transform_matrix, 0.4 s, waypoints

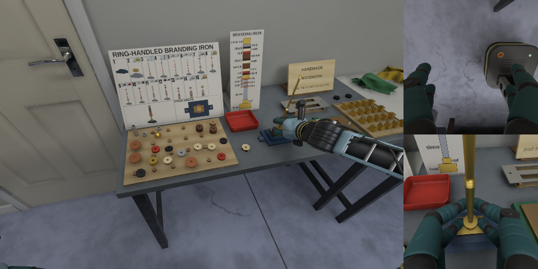R 569 -408 850, 84 -7 -54, -8 -100 0, 0, tips 19 -7 131, 19 8 131, -19 17 133, -19 -18 133. L 251 369 789, 0 0 -100, 0 -100 0, 112, tips 19 66 131, 19 -66 131, -19 -66 131, -19 66 131. Base. Head -12 45. Camera 131 -17 1302, 69 -15 -71, -21 -98 0
right matrix: 0.537 -0.083 0.839 0.569 -0.041 -0.997 -0.072 -0.408 0.843 0.005 -0.539 0.850; gripper: 0.000; thumb: 0.019 -0.007 0.131; index: 0.019 0.008 0.131; middle: -0.019 0.017 0.133; ring: -0.019 -0.018 0.133
left matrix: 1.000 0.000 -0.002 0.251 0.000 -1.000 -0.001 0.369 -0.002 0.001 -1.000 0.789; gripper: 0.112; thumb: 0.019 0.066 0.131; index: 0.019 -0.066 0.131; middle: -0.019 -0.066 0.131; ring: -0.019 0.066 0.131
base: 0.000 0.000 0.000
head: -0.208 0.784

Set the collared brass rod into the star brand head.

right matrix: 0.382 -0.699 0.604 0.569 -0.369 -0.715 -0.594 -0.410 0.847 0.004 -0.531 0.854; index: 0.019 0.007 0.130; middle: -0.019 0.009 0.130; ring: -0.019 -0.008 0.131
left matrix: 1.000 0.000 -0.001 0.251 0.000 -1.000 -0.001 0.369 -0.001 0.001 -1.000 0.789
